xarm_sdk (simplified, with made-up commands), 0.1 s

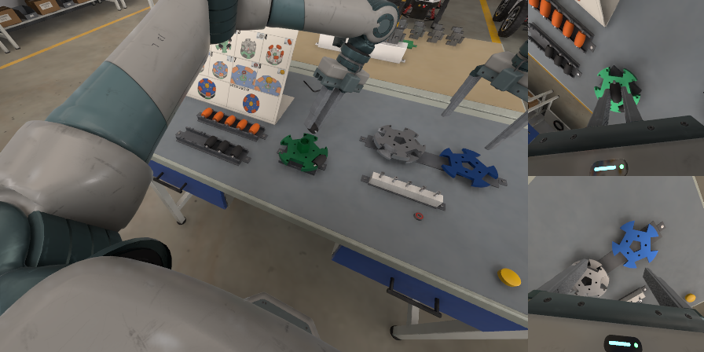R 778 -253 137, 0 0 -100, -70 -72 0, 128. L 632 129 117, -27 25 -93, 68 -64 -36, 25. Base. Camera 124 32 525, 54 27 -80, 45 -89 0
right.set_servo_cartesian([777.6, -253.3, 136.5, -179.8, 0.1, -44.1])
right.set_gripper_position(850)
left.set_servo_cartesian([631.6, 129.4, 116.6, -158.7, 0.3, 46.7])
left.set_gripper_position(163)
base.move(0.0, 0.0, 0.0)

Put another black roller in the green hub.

right.set_servo_cartesian([777.6, -253.7, 136.4, -179.8, 0.1, -44.1])
left.set_servo_cartesian([643.9, 96.7, 85.5, -156.6, 0.0, 53.3])
left.set_gripper_position(0)
